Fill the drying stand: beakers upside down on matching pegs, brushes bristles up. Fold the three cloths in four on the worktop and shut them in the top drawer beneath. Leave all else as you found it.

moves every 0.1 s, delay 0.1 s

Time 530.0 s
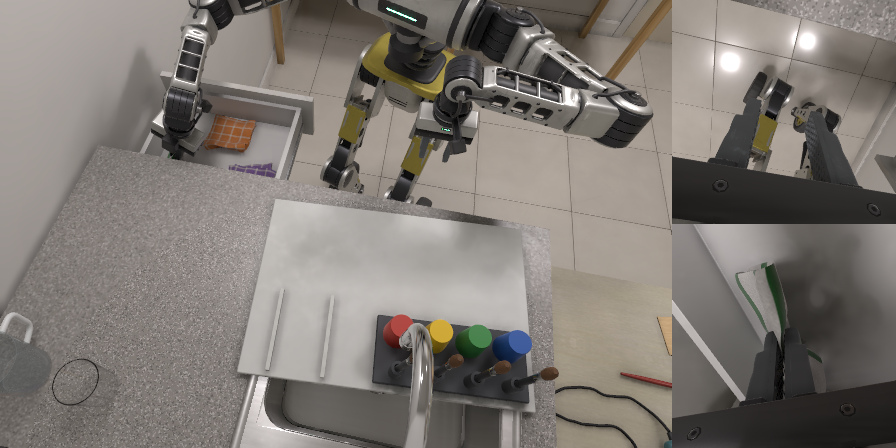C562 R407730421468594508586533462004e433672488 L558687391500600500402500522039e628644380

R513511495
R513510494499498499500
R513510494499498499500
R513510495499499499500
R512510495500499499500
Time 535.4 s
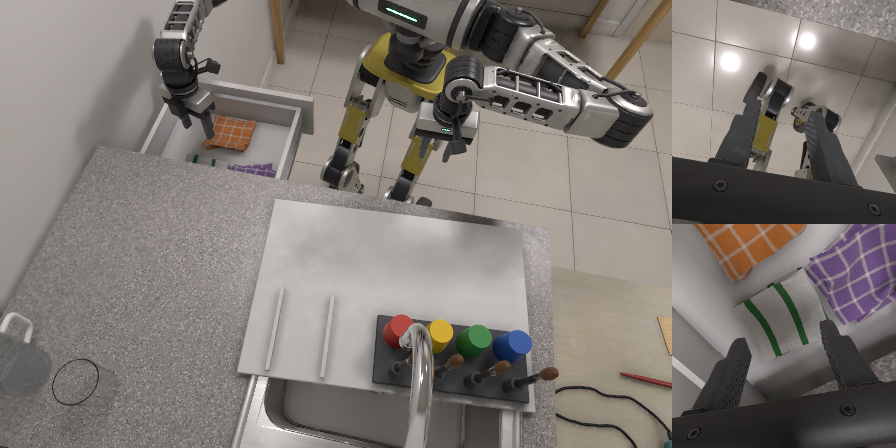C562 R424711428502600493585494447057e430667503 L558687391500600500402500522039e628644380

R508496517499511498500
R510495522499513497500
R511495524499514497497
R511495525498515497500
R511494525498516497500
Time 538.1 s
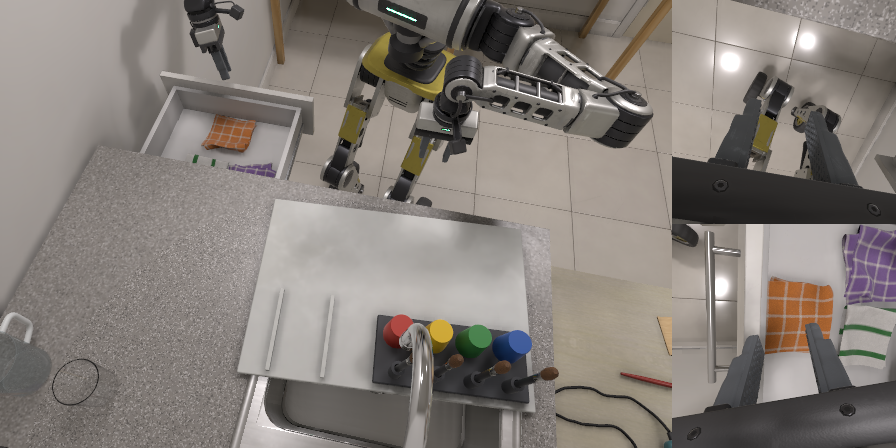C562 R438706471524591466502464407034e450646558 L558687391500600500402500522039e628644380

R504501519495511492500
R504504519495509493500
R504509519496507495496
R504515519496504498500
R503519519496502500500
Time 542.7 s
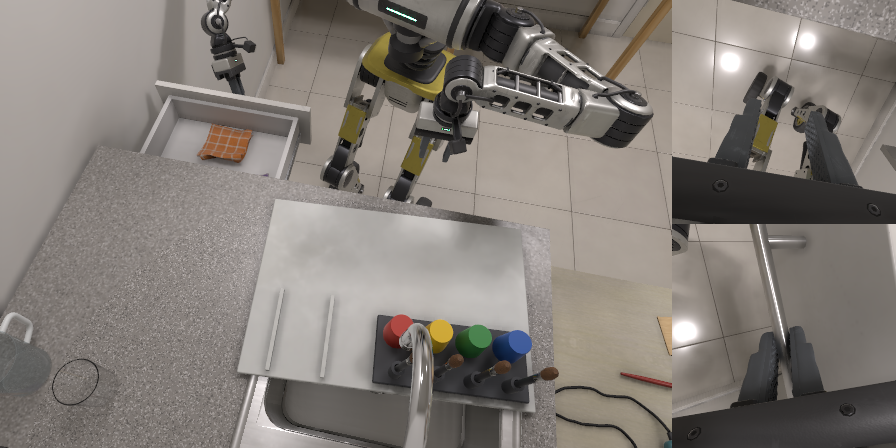C562 R441739471526578443482446418012e448652556 L558687391500600500402500522039e628644380

R492500472498500501500
R492500472497500501500
R492500472
R492500472498500501500
R492500472497500501500
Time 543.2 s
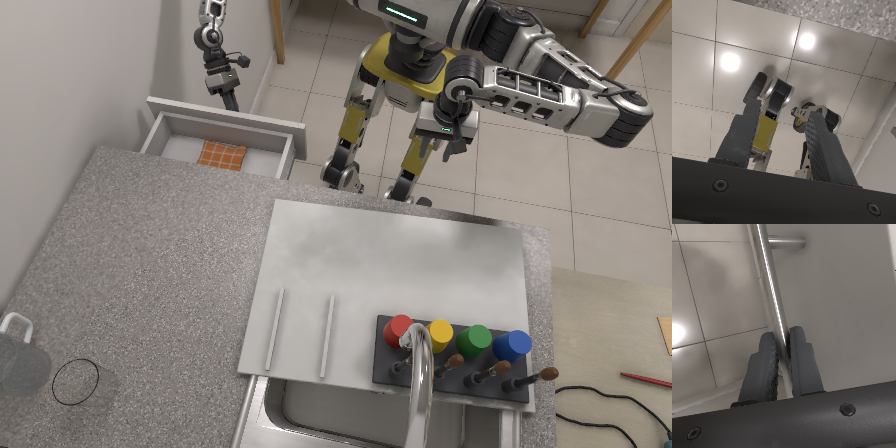C562 R438739457525576440483443420012e441657547 L558687391500600500402500522039e628644380

R492500472496500501500
R492500472495500501500
R492500472494501502500
R492500472493501503500
R492499472492501503500
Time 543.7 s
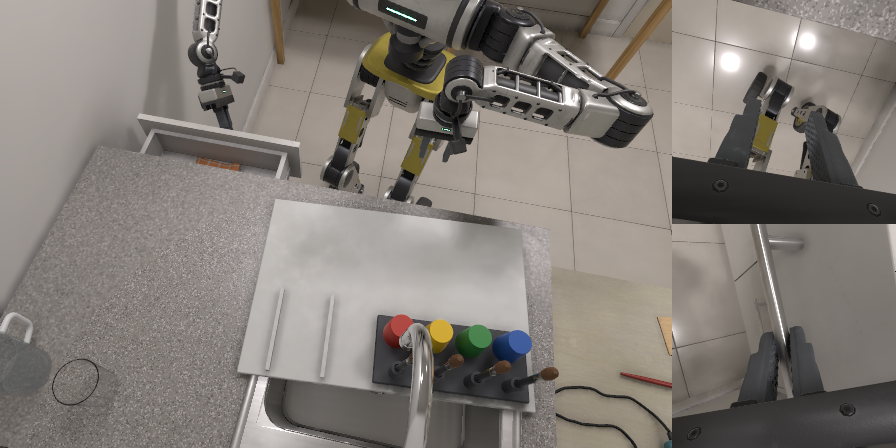C562 R435739442523571433484435426012e436661538 L558687391500600500402500522039e628644380

R492499472493501502500
R492499472493501502500e492507481
R491499472493501502500
R491499472493501502500
R492499473493501503500
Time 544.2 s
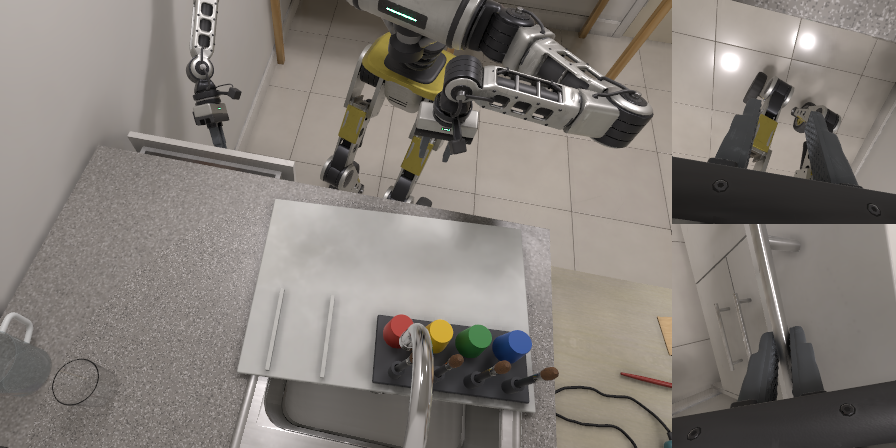C562 R431739427521562425486426434012e433666528 L558687391500600500402500522039e628644380

R492499475492501503500
R493499477492501502500
R493499478493501502500
R493499478493501503500e503520492
R493499478492501503500
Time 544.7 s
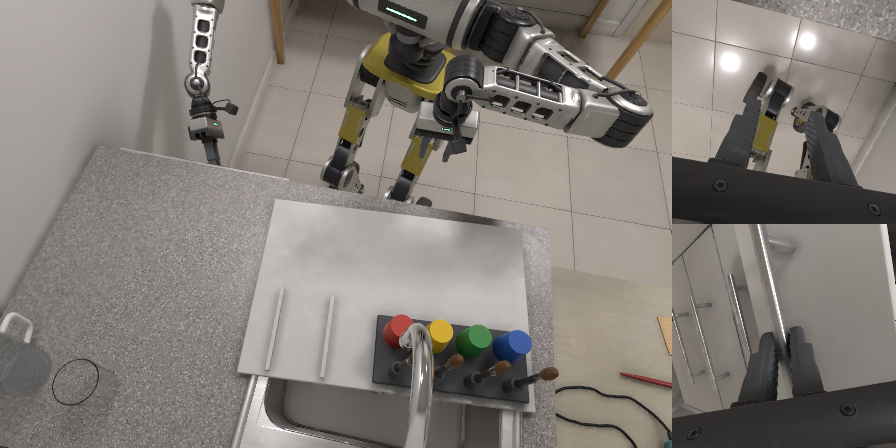C562 R428739414518552417488417446012e433675521 L558687391500600500402500522039e628644380

R494499480492501502500
R494499481493501502500e505521491
R495499483494501502500e506520492
R495499486e505515493
R496499488498501501500
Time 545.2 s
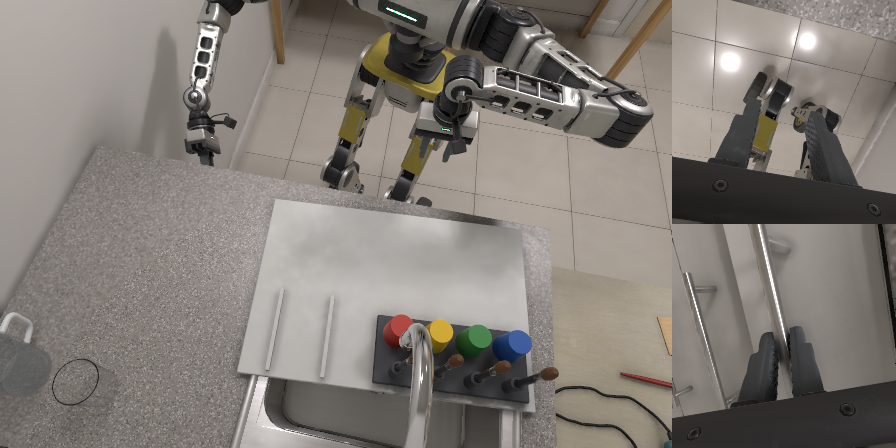C562 R426738405516543411490411455012e436685517 L558687391500600500402500522039e628644380

R497499489
R497499490499500500500
R497499491499500500500
R497499492e503508495
R498499495
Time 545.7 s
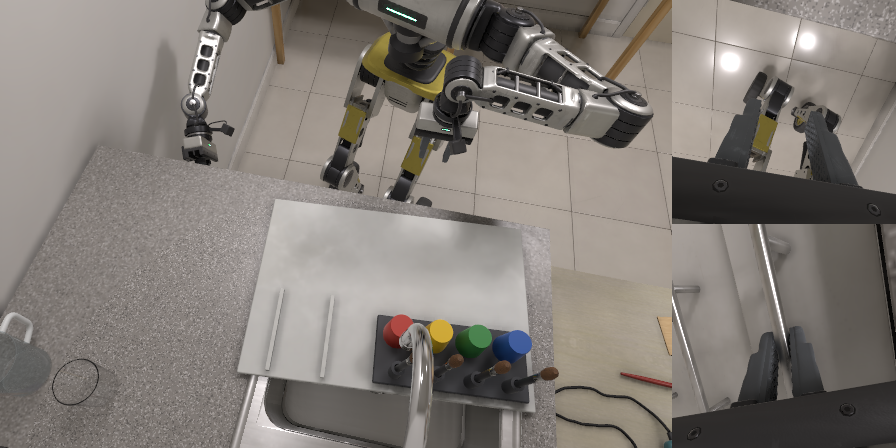C562 R425738399515542411490411456012e437688512 L558688391500600500402500522039e628644380

R499499497499500500500
hold
hold
R499499499
Re502504500
R499499498
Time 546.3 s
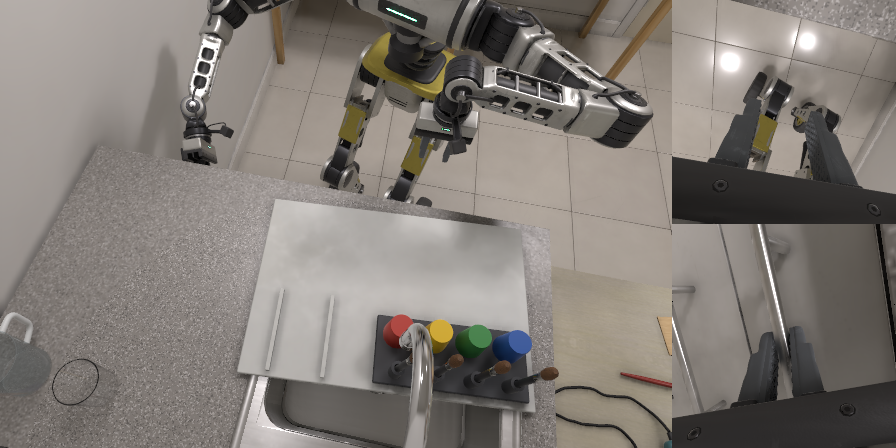C562 R425738398516542410490410457012e437690512 L558687391500600500402500522039e628644380

R499499497
hold
R498499496
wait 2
R498499496499501501490
hold
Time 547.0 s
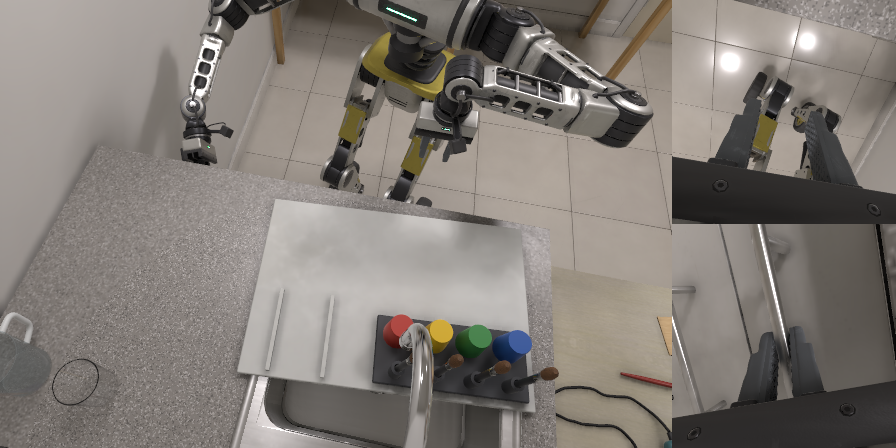C562 R425738398516542410490410457012e438690512 L558687391500600500402500522039e628644380

R498499497
hold
R499499497500501500510
hold
R500500498499500500508
R501502502
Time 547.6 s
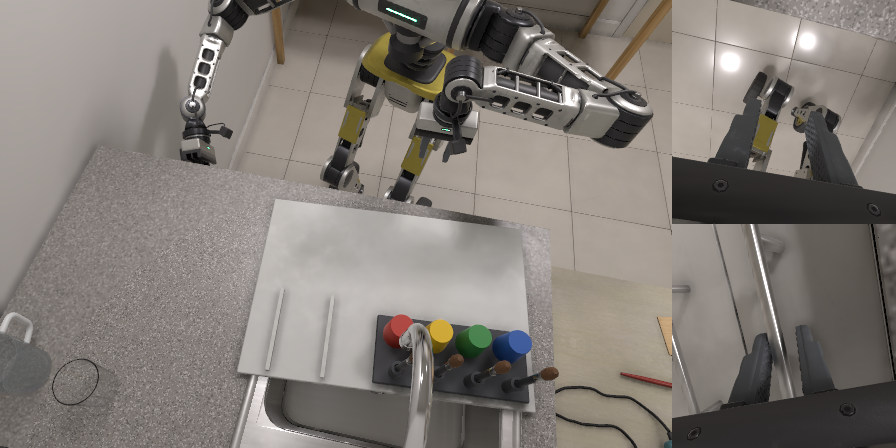C562 R425738397515541410490410457025e438690511 L558688391500600500402500522039e628644380

R501501504500500500509
R500499504
R500498507501500500504
R500495512501500500500
R499492517501500500500
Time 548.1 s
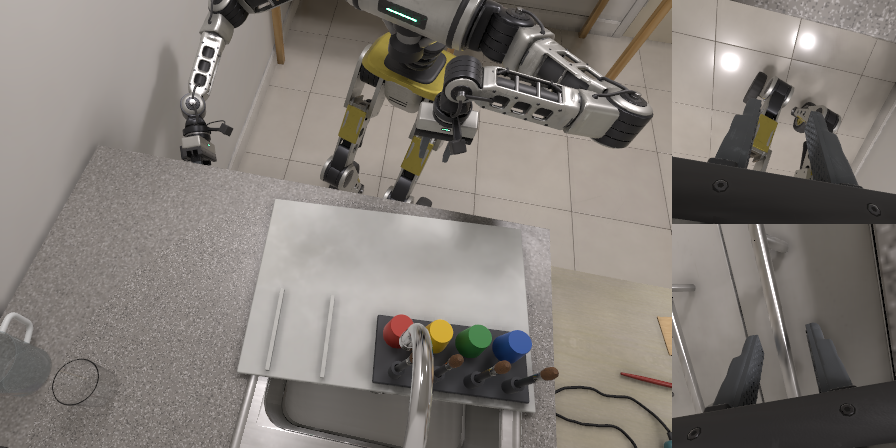C562 R424737401515542410490410457038e437689515 L558687391500600500402500522039e628644380

R498490519502500500500
R498489520502500499506
R499489521503500499500
R501488523505500499513
R504486525508501498500
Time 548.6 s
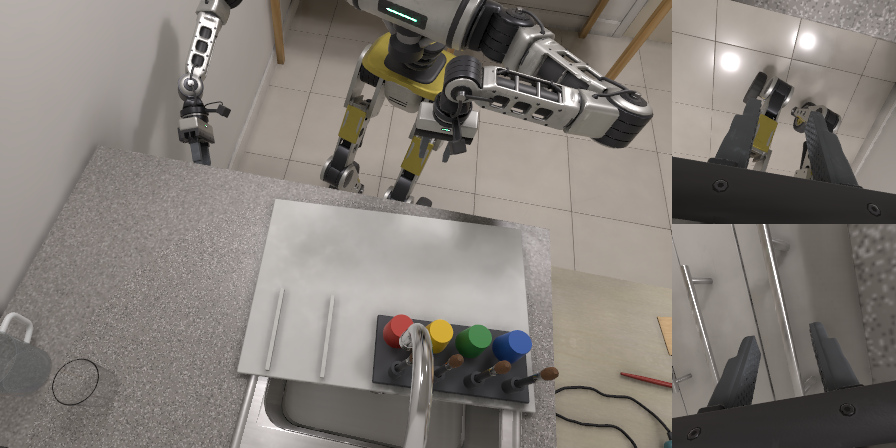C562 R423731413515547413489413452057e435679525 L558687391500600500402500522039e628644380

R506485526510501498515
R507484527511501498500
R508485527511501497514
R508485526511501497500
R506487522509500498505
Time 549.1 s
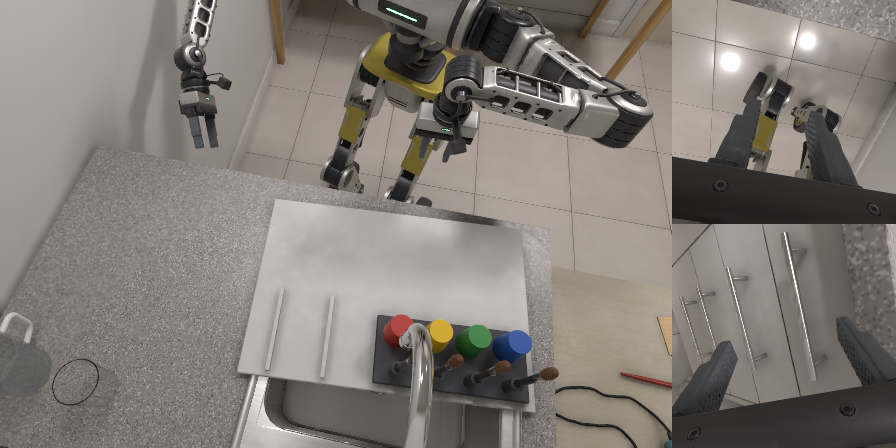C562 R426723427515563424486425436085e435664535 L558687391500600500402500522039e628644380

R504491515506500499500
R503495508504500499500
R501498503
hold
hold
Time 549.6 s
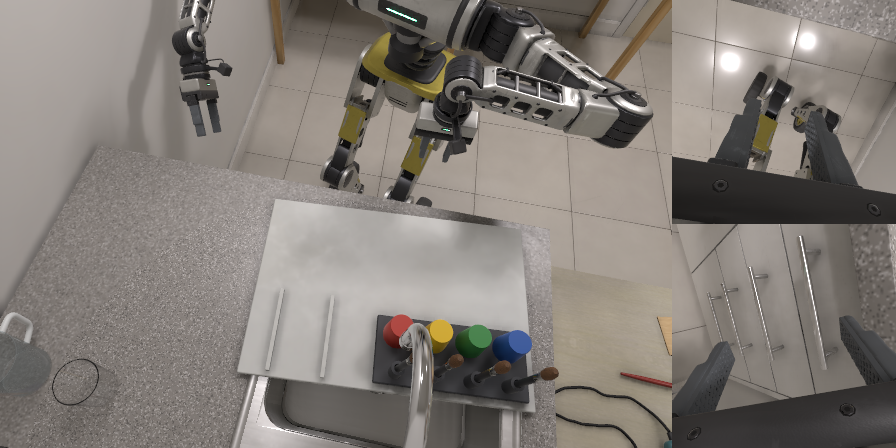C562 R427720432515568428485429431090e436661538 L558687391500600500402500522039e628644380

hold
hold
hold
hold
hold
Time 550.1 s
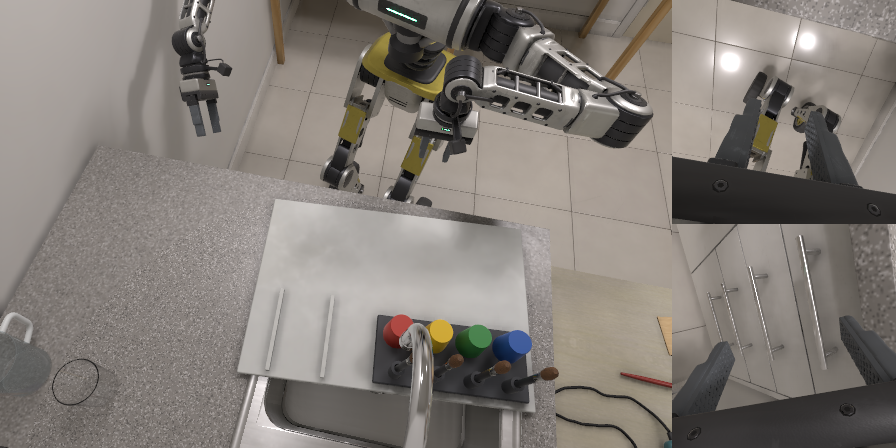C562 R427720432516567428485429431090e436661538 L558687391500600500402500522039e628644380

hold
hold
